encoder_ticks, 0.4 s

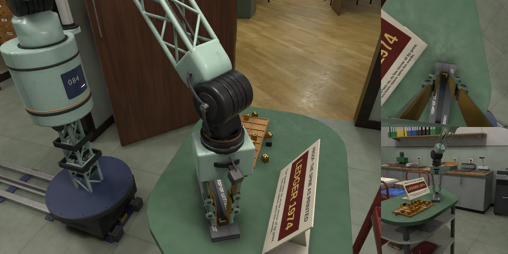R joints 24 67 69 0 44 -144, 916 -402 45, 0 0 -100, -87 -50 0, 30. Torso joints 249. Camera 1049 -858 647, -33 75 -57, 93 37 -6
2326,2808,2837,2049,2548,404,30,249

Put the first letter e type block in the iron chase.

2313,2768,2884,2049,2540,440,30,249
